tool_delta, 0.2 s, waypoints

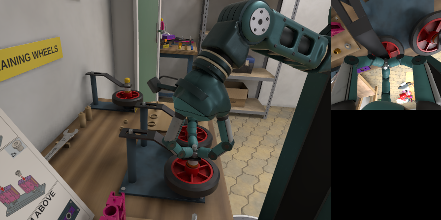R 65 248 329, 0 100 0, 85 0 52, 12, tips 0 -14 136, 12 7 136, -13 7 136. Base. Camera 329, 2 43 90, 100 -4 0

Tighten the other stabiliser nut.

R501500500500501502501t500523480i472484469m529483467 B500500500
